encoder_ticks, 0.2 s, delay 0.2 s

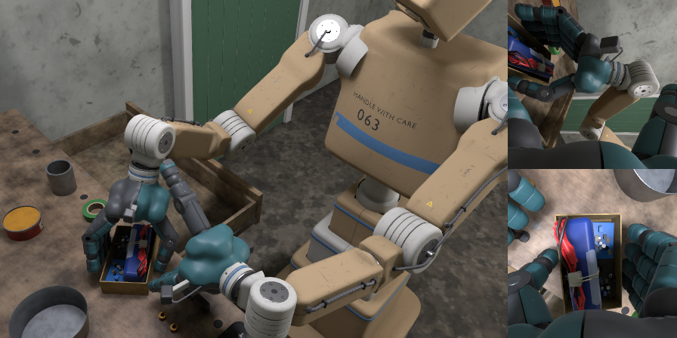R joints 51 18 79 24 -101 63, 722 -216 197, 38 13 -91, 63 -76 15, 101, tips 0 -66 180, 43 61 184, 14 61 184, -14 61 184, -43 61 184. L joints 65 5 43 93 -81 97, 678 -133 337, -6 -99 -11, -12 -10 99, 156, tips 0 117 167, 43 -130 160, 14 -130 160, -14 -130 160, -43 -130 160. Torso joints 451. Camera 1010 329 961, -59 -48 -65, -68 73 7
2628,2251,2941,2320,896,2762,101,0,-66,180,43,61,184,14,61,184,-14,61,184,-43,61,184,2782,2107,2534,3108,1122,3147,156,0,117,167,43,-130,160,14,-130,160,-14,-130,160,-43,-130,160,451

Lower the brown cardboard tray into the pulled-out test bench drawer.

2624,2249,2945,2313,899,2761,87,0,-64,180,43,42,184,14,55,184,-14,55,184,-43,55,184,2782,2106,2535,3107,1122,3148,156,0,119,166,43,-130,160,14,-130,160,-14,-129,161,-43,-129,161,450
